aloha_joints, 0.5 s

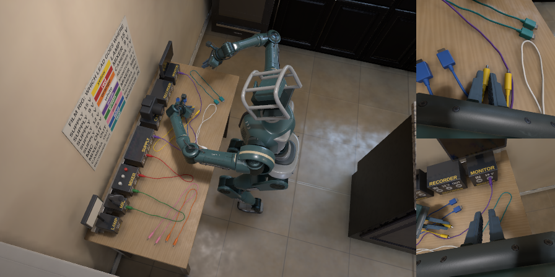R joints 123 82 -103 128 -101 77 48, 442 -331 981, 61 0 -79, -1 -100 0, 12. L joints 82 5 -96 61 -50 60 -73, 471 -137 796, -30 -64 -70, -91 42 0, 11. Torso joints 268. Base. Camera 138 848 2429, 10 -44 -89, -97 -25 2
[1.424, 0.084, -1.680, 1.072, -0.881, 1.047, -1.281, 0.10, 2.154, 1.429, -1.799, 2.239, -1.770, 1.345, 0.844, 0.11, 0.268, 0.000, 0.000, 0.000]

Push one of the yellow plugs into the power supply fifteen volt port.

[1.533, 0.170, -1.653, 1.215, -0.875, 1.038, -1.135, 0.00, 2.154, 1.428, -1.799, 2.240, -1.770, 1.346, 0.845, 0.11, 0.269, 0.000, 0.000, 0.000]
